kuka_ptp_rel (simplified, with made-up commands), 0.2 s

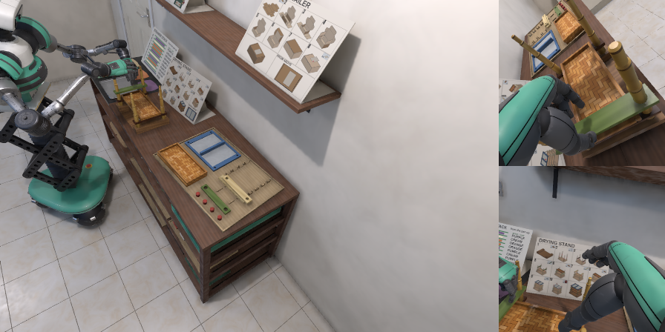R joints 64 51 -45 110 -100 47 -150, 530 -55 393, 10 64 -77, 84 36 41, 96, tips 15 -12 123, 21 106 124, 4 106 125, -13 107 122, -28 104 102. L joints 35 39 -18 100 71 -86 -32, 497 196 187, -3 -2 -100, -50 87 0, 26, tips 14 -19 124, 15 -75 126, 6 -44 73, -10 -40 63, -21 -39 58. Torso joints 299. Base. Camera 860 -1495 1191, 20 66 -72, 98 -17 12

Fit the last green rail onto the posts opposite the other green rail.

L: PTP_REL {A1 5.19, A2 0.12, A3 0.53, A4 0.84, A5 2.03, A6 -4.71, A7 3.37}
L: GRIP(25.4)
L: SET_ring({ring_x 0.0, ring_y 0.0, ring_z 1.0})
L: SET_little({little_x -0.5, little_y 0.1, little_z 1.8})
